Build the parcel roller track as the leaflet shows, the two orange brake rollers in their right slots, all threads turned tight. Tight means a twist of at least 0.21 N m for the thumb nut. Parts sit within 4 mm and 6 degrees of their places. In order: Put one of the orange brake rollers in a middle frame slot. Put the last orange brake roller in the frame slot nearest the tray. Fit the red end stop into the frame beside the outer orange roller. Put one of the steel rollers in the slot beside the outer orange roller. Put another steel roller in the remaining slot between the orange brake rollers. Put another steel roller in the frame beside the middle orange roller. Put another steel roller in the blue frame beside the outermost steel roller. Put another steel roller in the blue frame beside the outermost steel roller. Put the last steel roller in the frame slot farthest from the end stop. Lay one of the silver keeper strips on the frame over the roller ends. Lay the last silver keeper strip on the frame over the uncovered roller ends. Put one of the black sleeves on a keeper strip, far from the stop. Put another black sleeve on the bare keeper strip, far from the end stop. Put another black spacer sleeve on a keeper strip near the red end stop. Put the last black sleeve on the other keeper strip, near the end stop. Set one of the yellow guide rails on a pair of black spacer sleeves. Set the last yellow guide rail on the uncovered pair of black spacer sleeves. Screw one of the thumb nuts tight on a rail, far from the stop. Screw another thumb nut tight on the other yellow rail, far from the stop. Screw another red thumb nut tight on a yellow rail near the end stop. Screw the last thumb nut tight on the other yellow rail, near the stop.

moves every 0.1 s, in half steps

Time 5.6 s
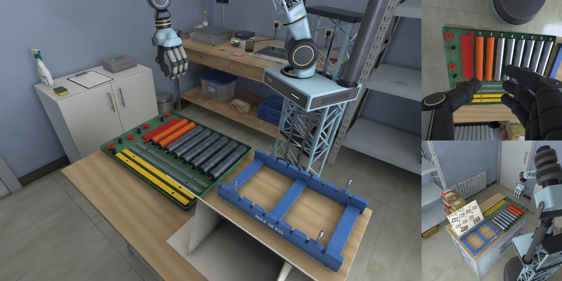C537 R455598503509599492577488438039t500468676i530530678m500530678r470530678e545480548

R501500496 B502500491
R501500494500498500500 B511500499
R501500496 B523500501
B529500501
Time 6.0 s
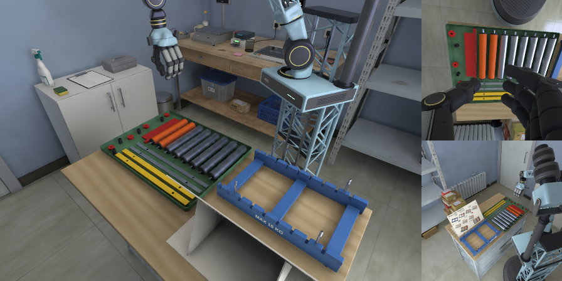C537 R449598501509599492578488438039t500468676i530530678m500530678r470530678e541480548

B523500501
hold
hold
hold
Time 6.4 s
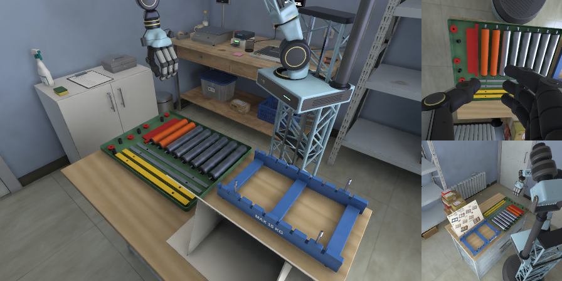C537 R445597499509599492578488438039t500468676i530530678m500530678r470530678e535480545

hold
R498500500
R502490500e500492500
R502476500e500476500
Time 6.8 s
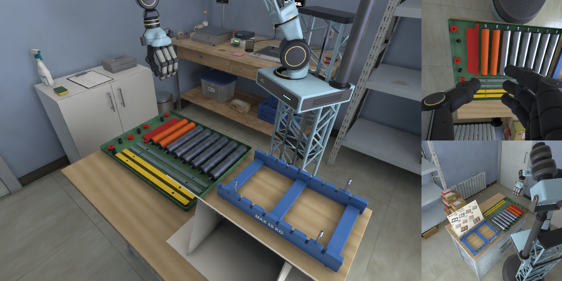C537 R445597499509599492578488438039t500468676i530530678m500530678r470530678e535479545

R500462500e500462500
R500452500e502456500
R500452500e502456500
R500460500e500458500
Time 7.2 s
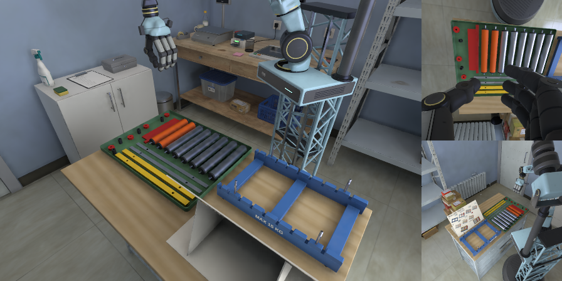C537 R445586499509599492578488438039t500468676i530530678m500530678r470530678e536470545

R500474500e496466499
hold
hold
hold
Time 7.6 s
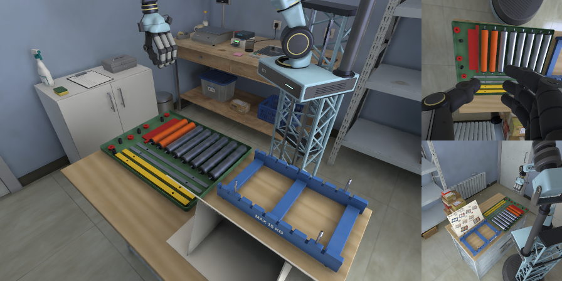C537 R445584499509599492578488438039t500468676i530530678m500530678r470530678e535466545

hold
hold
R500518502
R500540502
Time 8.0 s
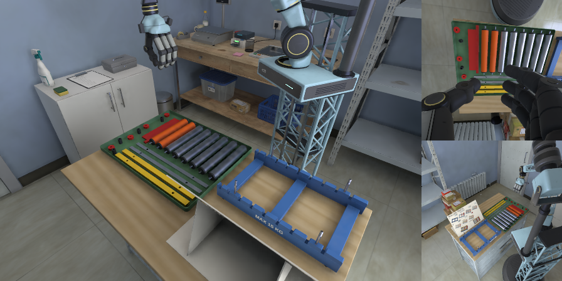C537 R445587499509599492578488438039t500468676i530530678m500530678r470530678e535466545

R498564501
R499580504
R499598504
R499610504500502500500
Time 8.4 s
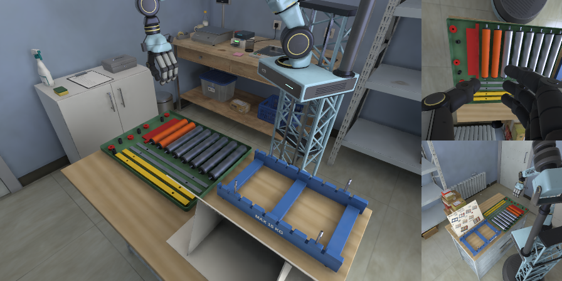C537 R445606500510599492577488438039t500468676i530530678m500530678r470530678e527471546

R499620504
R499620504
R501614504
R501606502
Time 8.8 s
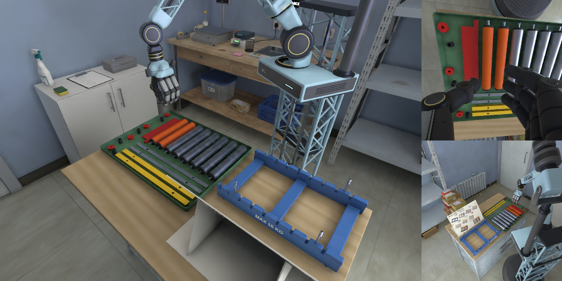C537 R444632501510599492577487437039t500468676i530530678m500530678r470530678e513482546

R500600502
R500596500
R500588502
R500578500
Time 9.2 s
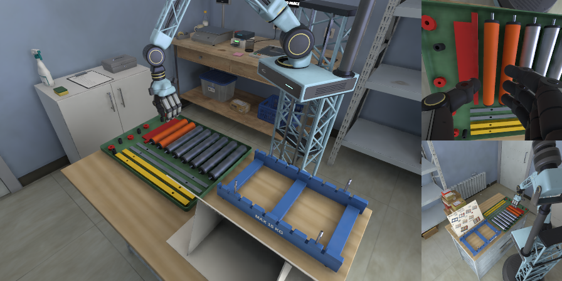C537 R444652501510599492577487437039t500468676i530530678m500530678r470530678e502493544

R500562500
R500544500
R501522502
R500506500
